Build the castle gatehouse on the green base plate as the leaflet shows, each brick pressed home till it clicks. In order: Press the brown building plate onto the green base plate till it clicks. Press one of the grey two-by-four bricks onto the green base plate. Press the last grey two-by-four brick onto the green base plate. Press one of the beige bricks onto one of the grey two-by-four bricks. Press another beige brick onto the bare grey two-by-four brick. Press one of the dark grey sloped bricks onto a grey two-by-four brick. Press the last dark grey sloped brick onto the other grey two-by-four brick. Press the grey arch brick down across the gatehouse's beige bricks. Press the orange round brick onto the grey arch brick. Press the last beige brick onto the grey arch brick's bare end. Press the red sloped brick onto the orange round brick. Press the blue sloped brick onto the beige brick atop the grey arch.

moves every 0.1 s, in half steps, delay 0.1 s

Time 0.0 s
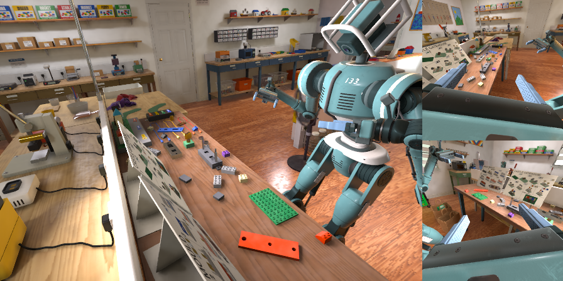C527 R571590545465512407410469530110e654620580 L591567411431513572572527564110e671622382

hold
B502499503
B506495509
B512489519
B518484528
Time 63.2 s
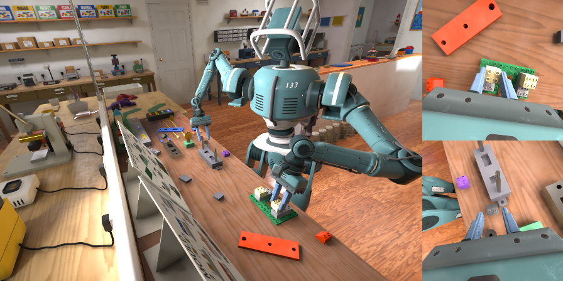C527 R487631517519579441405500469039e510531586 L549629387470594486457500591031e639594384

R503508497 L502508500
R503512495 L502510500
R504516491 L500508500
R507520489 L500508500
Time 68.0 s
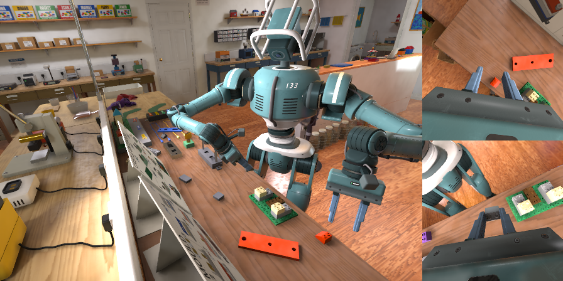C527 R535620429563576517527499404030e459583488 L578609347481594472417500556044e658579385

R563534428499474506500
R557538449499482504500
R539534472500492502500
R523526489500498500500
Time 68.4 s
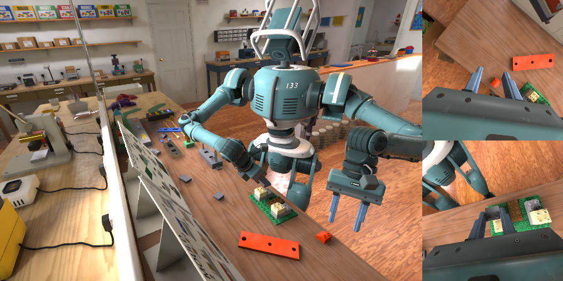C527 R547627415555579527544501410030e475584464 L579609347481594472417500556044e658579385

R511516496
R504508499
R502502498
hold
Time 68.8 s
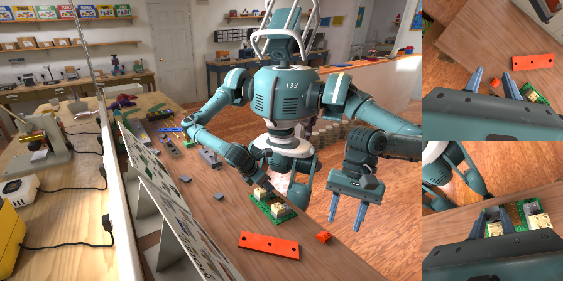C527 R550630414555579527544500410030e478586462 L578609347481594472417500556044e658579385

hold
hold
R494504501500498502500
R490508500499498504500
R492510498499500504500
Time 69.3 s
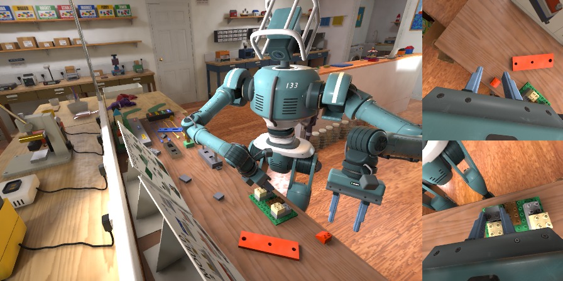C527 R549631414555579528544501410030e478586462 L579609347481594472417500556044e658579385

R496508499
R500508500
R500510500
R502514500
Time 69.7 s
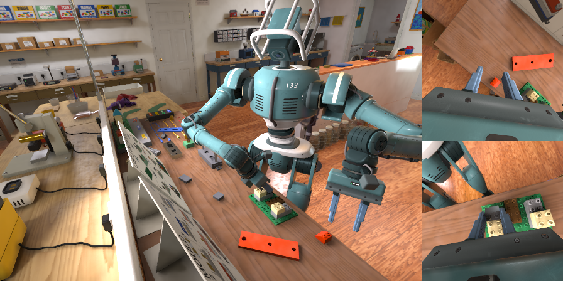C527 R548633413554580527544501410030e478586462 L579609347481594472417500556044e658579385

R502520502
R503528503
R503536503
R503536503500500502500
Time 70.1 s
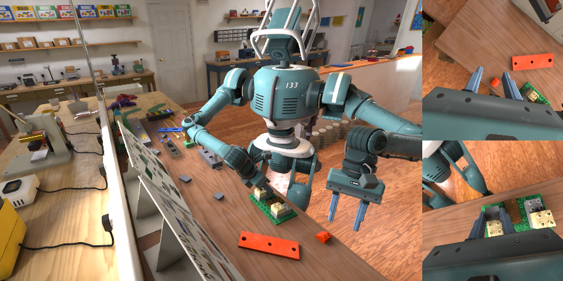C527 R548633413554580527544500410030e478587462 L578609347481594471417500556044e658579385

R503534503
R502522502
R500510500
R500506500
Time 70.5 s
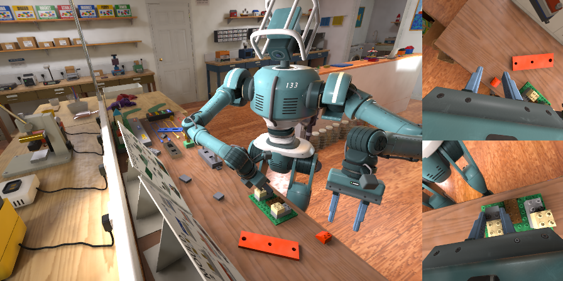C527 R548633413554580527545500410030e478587462 L579610347481594472417500556044e658579385

hold
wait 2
R500504500
R500504502500498502500
R502510502
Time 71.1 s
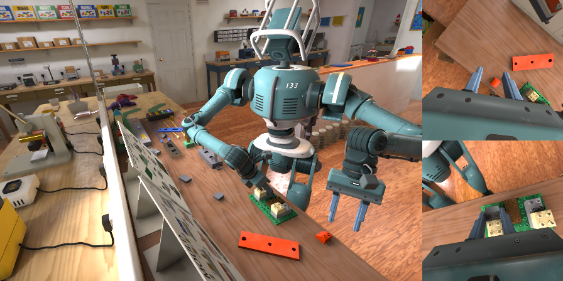C527 R548633413553580527544501410030e478587462 L579609347481594472417500556044e658579385

R502520502
R503530503
R505538503500500502500
hold
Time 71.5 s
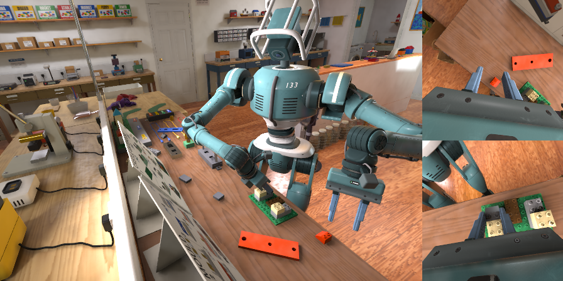C527 R548633413553580527545500411030e478587462 L578609348481594471417500556044e658579385

R503536503
R502522502
R500508502
R500506502
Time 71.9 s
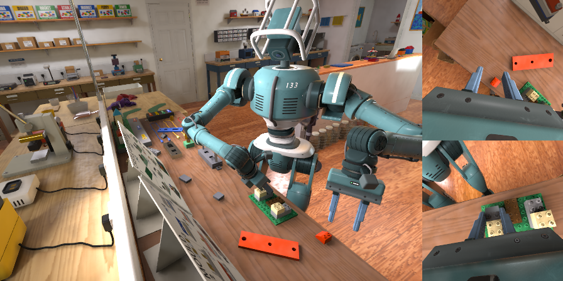C527 R548633413553581527545501411031e478587462 L579610347481594472417500556044e658580385

hold
hold
hold
R500500500
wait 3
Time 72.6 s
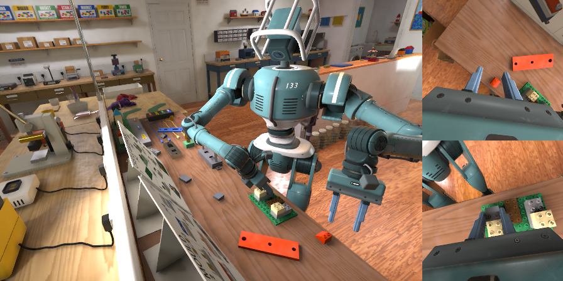C527 R548633413552581527545501411031e478586462 L578609347481594472417500556044e658579385

R500500500500500500510
R500500500500500500506
hold
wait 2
R500492500
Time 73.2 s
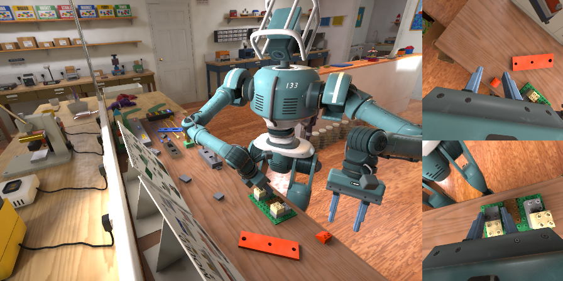C527 R548633413552581527545501411037e478586462 L578609347481594472417500556044e658579385

R500482500
R500476500
R500476502500500500464
R498486502493500513500
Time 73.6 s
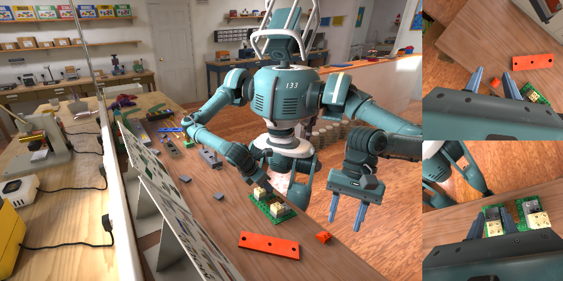C527 R548630413552581527545501411037e478585462 L578609347481594472417500556044e658579385

R498498500485500529500
R500504498477498548500
R498504498470500561500
R498500498471500557500
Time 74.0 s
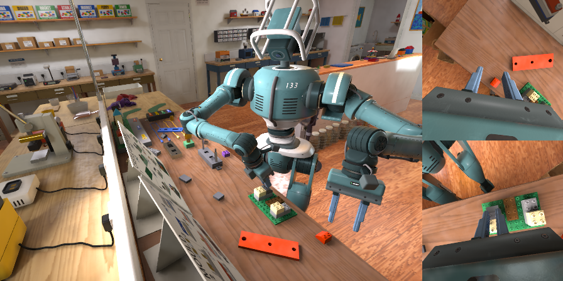C527 R548629413534592518545501411010e478578459 L578609347481594472417500556044e658579385

R498500500477500546500
R498504500486500527500
R498508500
R498512500
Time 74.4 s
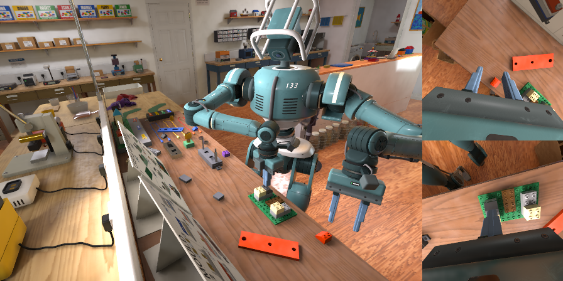C527 R547629413501600500545500411000e483568453 L579609347481594472417500556044e658579385

R500516500
R502518500
R502520500
R502528500
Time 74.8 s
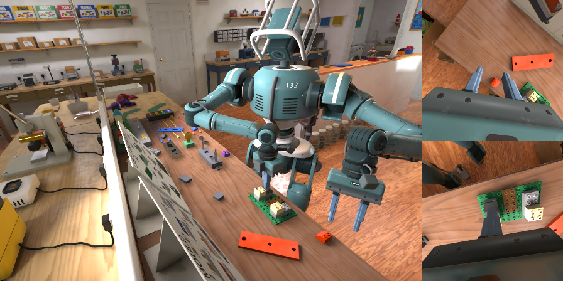C527 R547631413500600499545499411000e483569453 L578609347481594472417500556044e658579385

R502536500
R502538500
hold
R502522500502500498500
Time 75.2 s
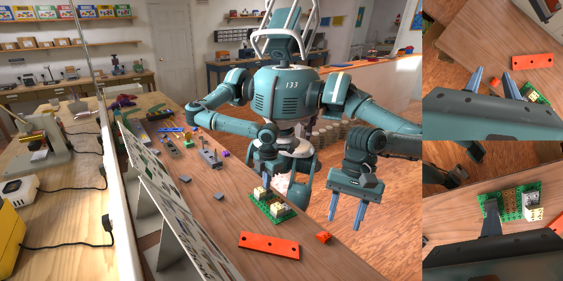C527 R547631413500600499545499411000e483569453 L578609348481594471417500556044e658579385

R502502500
R502496500
hold
R500496502
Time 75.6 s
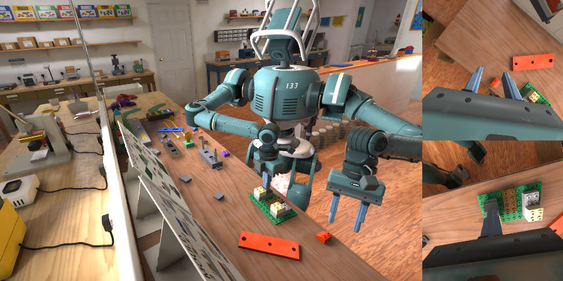C527 R547631413500600500545500411000e483569453 L579610347481594472417500556044e658580385

hold
R500498500500500500510
R494492501500500500509
R483482504500502500517
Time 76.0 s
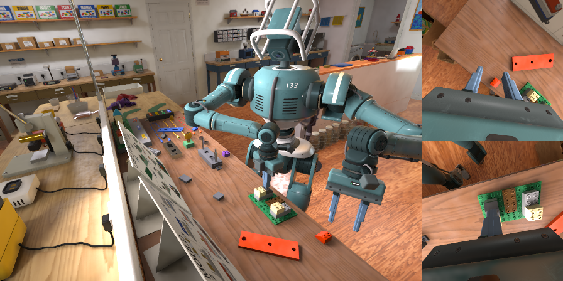C527 R547630413500600500545500411000e483569453 L579609347481594472417500556044e658579385

R455478516500512498500
R428480535501522496514
R410482555503534497500
R404482569503544495509
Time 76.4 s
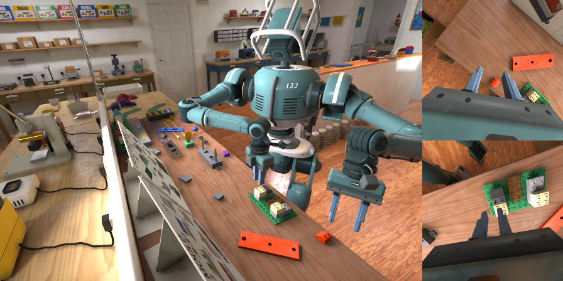C527 R538626417502600500537499407026e474567460 L579609347481594472417500556044e658579385

R405484575501548494500
R408486580501550494509
R410488582502552492500
R411488584502554492500
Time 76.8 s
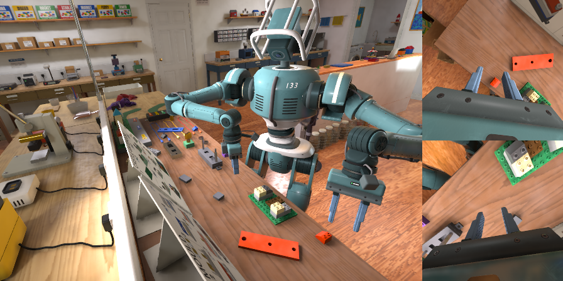C527 R517622433506600499503499400043e457566483 L578609347481594472417500556044e658579385

R413488587501554494500
R414490589499554494500
R414492591499556494500
R414492589497556493500
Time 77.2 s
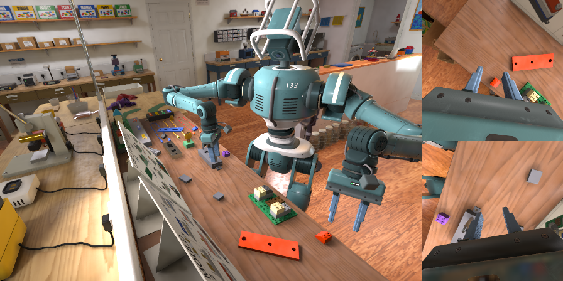C527 R496619454512599494458499409044e451564526 L578609347481594472417500556044e658579385

R416492592497556495500
R418492592497554495500
R419494594497554495500
R419494594495556497500e587484624
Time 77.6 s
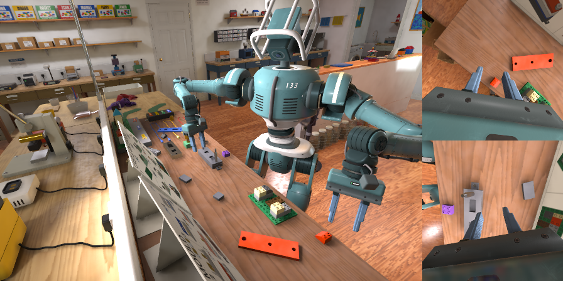C527 R480618471513598487428500431044e459561553 L578609347481594472417500556044e658579385

R419496596495556497500e595490608
R421498597495556497500e592492584
R423500597494556499500e590494572
R425500596494554501500
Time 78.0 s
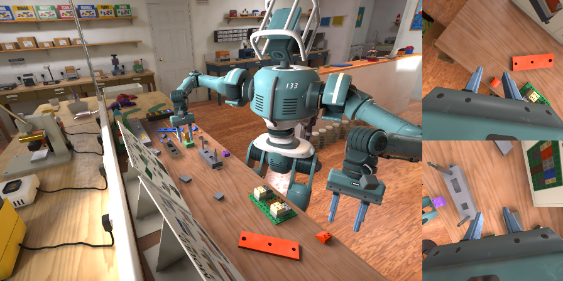C527 R461617495507597477404501472044e484557580 L578609347481594472417500556044e658579385

R424502600494554501500
R426504600494554501500
R428506601494554501500e556504525
R430508601493552503500e547506519
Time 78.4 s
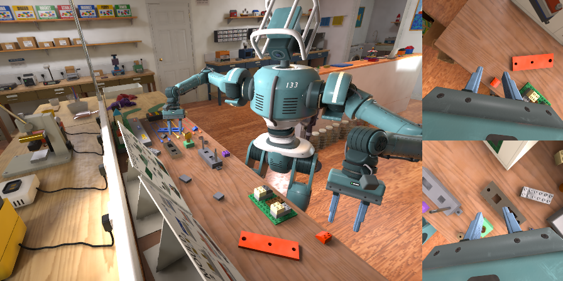C527 R446618513498596471400500508044e496556587 L578609347481594472417500556044e658579385

R434512600493550503500e540510515
R436516600495548503500e530506511
R440524603495548503500e519510506
R444530600497542503500e513512505
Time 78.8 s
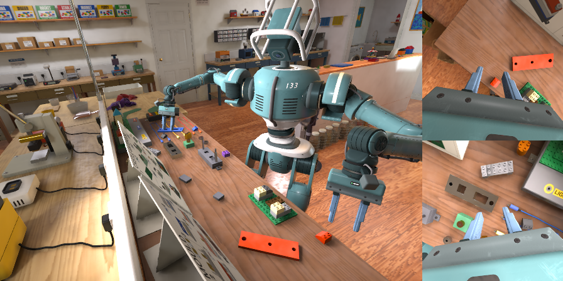C527 R431620535485594469411501545044e504558590 L579609347481594472417500556044e658580385

R456536593497534503500
R470540579499524504500
R483534558500514502500
R492526537500508502500
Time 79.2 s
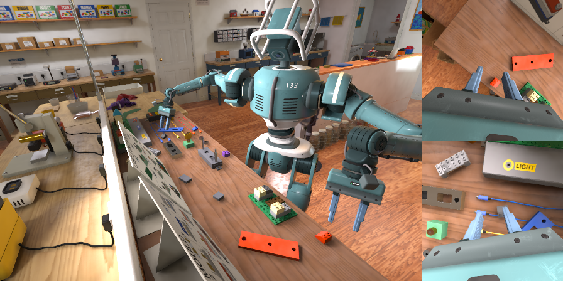C527 R422628555476593472426501567044e506561590 L578609347481594472417500556044e658579385

R498516518
hold
hold
hold
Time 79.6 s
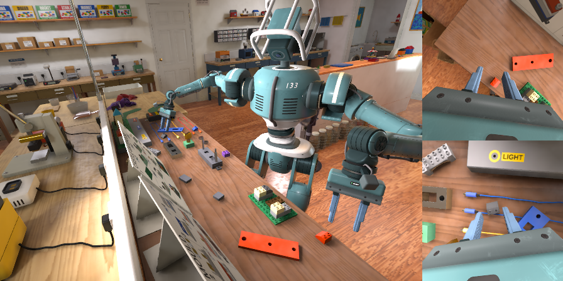C527 R421632560474593472428500569044e507562591 L579609347481594472417500556044e658579385

R498514498
R495530495
R493536494e489518495
R495536493
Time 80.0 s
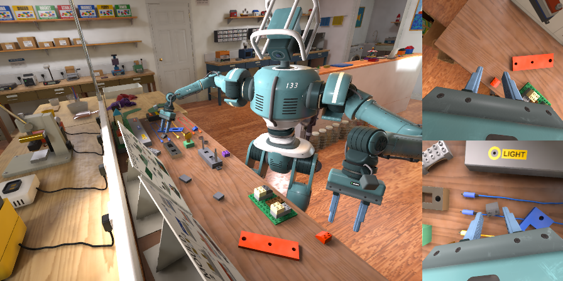C527 R420636560474593473428500569044e506563590 L579609347481594472417500556044e658579385

R497528495
R498516498
R498506500
hold
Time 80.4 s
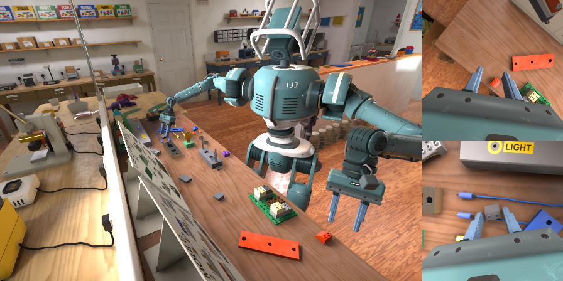C527 R419641559474593473428500569044e504566589 L578609347481594472417500556044e658579385

hold
hold
R500500500502500500460
R500500500502500500460
R500500498500500500460
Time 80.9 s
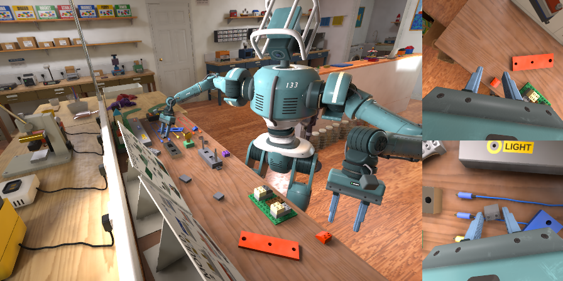C527 R419641559474593473428499569033e503566589 L579609347481594472417500556044e658579385

R500500498500500500467
hold
hold
R500492498
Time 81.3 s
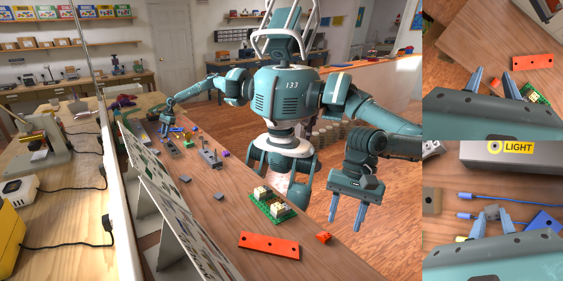C527 R419641559474593473428499569030e503565589 L579609347481594472417500556044e658579385

R499476496
R503458478500496500500
R507444450498488500500e500482502
R519438426500476498500e498486500 Le502502500
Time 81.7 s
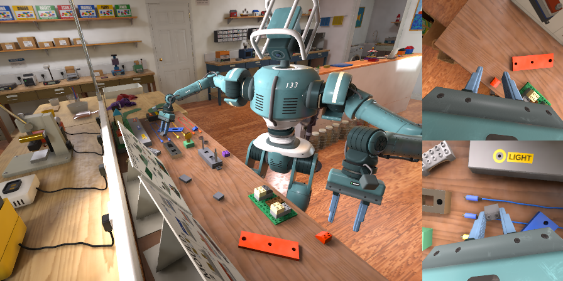C527 R420634555474593473426499568030e504563590 L579609347481594472417500556044e658579385

R534442411500466498500e496490499
R546450404500460500500e496484501
R555460402498456500500e492494498
R557462404498456500500e488498497
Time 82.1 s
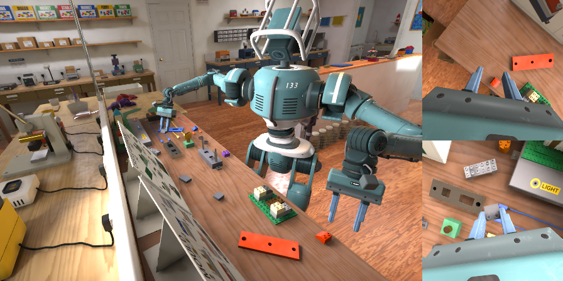C527 R429621533484593467410500543030e503560590 L579610347481594472417500556044e658579385

R561466403500454498500e480500496
R565472404500454498500
R565476404498452500500
R567478404498452500500
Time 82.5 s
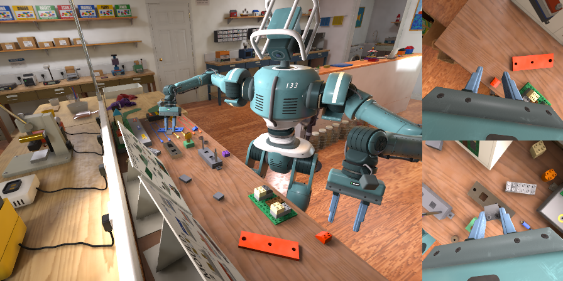C527 R442615515495593463401500513030e499559588 L578609347481594472417500556044e658579385

R569478405500452498500e446506475
R571480405500452498500
R571484405498452500500
R573486406498452500500
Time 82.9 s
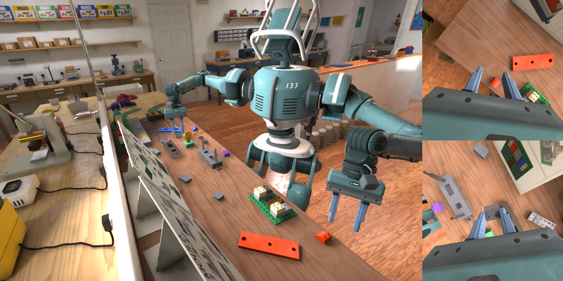C527 R457611495509593464403500477030e488559583 L579609347481594472417500556044e658580385

R575488406498452498500
R574488408500452498500
R576490409500452500500
R576492409498452500500
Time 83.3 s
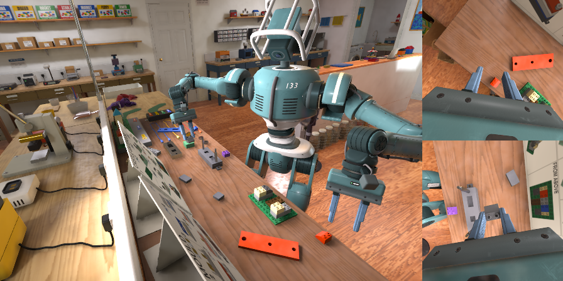C527 R473608474522593470418501443030e471559569 L578609347481594472417500556044e658579385

R576494409498454498500
R578496409498454498500e437500369 Le498500500
R580498409498452500500e450496359
R580498411498454500500e465498355
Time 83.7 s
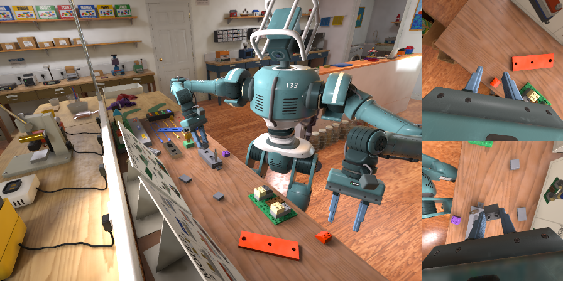C527 R490607455531593479443501418030e455560543 L578609347481594472417500556044e658580385

R582502412500454498500e480502352
R581506414498454500500e497502352
R582508412498456500500e511502353
R583510412498456500500
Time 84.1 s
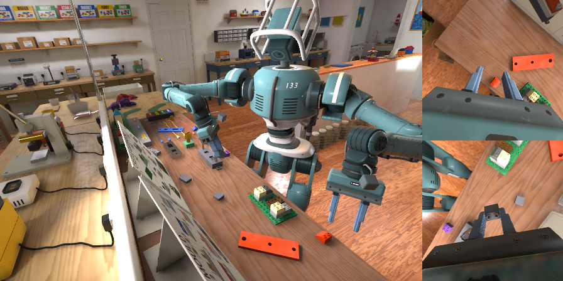C527 R508608436536593492476501403030e450560510 L578609347481594472417500556044e658579385

R585512415498456500500
R585516417498458500500
R584518419498460498500
R583524423498462498500
